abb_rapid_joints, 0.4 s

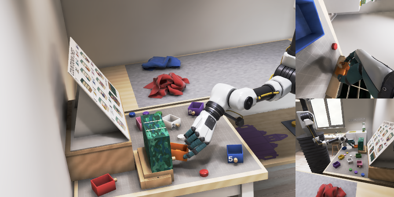R joints 6 9 96 7 -42 -60, 546 -323 59, 53 -54 -65, 72 70 0, 29, tips 16 16 124, 15 74 125, 6 45 63, -10 43 56, -22 41 51. Torso joints 399. Base. Camera 1385 524 772, -59 -71 -40, -73 67 -11
MoveAbsJ [5.5,9.1,96.1,6.8,-42.3,-59.8], vmax, fine, tool0;
g_MoveTo 28.6;
Set_thumb [16.2,15.9,124.4];
Set_index [15.1,74.4,125.3];
Set_middle [6.1,44.6,62.8];
Set_ring [-9.9,42.5,55.9];
Set_little [-21.6,41.4,51.0];
Set_torso [399.2];
Set_base [0.0,0.0,0.0];

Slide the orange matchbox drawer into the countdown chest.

MoveAbsJ [8.1,14.4,96.9,18.4,-49.8,-62.4], vmax, fine, tool0;
g_MoveTo 13.4;
Set_thumb [17.0,34.1,121.3];
Set_index [17.0,57.5,122.0];
Set_middle [6.1,44.6,62.7];
Set_ring [-10.4,42.1,56.2];
Set_little [-21.0,40.6,51.8];
